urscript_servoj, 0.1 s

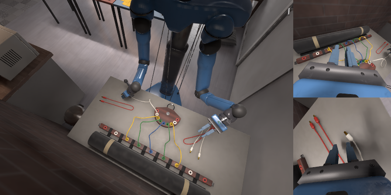R joints -15 -6 118 -33 -109 -65, 409 -245 53, 14 -50 -85, -91 28 -32, 27. L joints 45 17 122 66 -102 138, 514 369 306, 74 -51 -43, -57 -82 -1, 22. Torso joints 676. Base. Camera 774 158 1080, -38 -20 -90, -44 90 -1
servoj([-0.2693, -0.0988, 2.0681, -0.5811, -1.9038, -1.1404]) # right
rq_move(181) # right
servoj([0.7847, 0.3033, 2.1273, 1.1475, -1.7884, 2.4172]) # left
rq_move(194) # left
set_torso([0.676])
set_base([0.000, 0.000, 0.0000])

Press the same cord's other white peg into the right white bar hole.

servoj([-0.3295, -0.1251, 2.0582, -0.6906, -1.9096, -1.3560]) # right
set_base([0.000, 0.000, 0.0003])
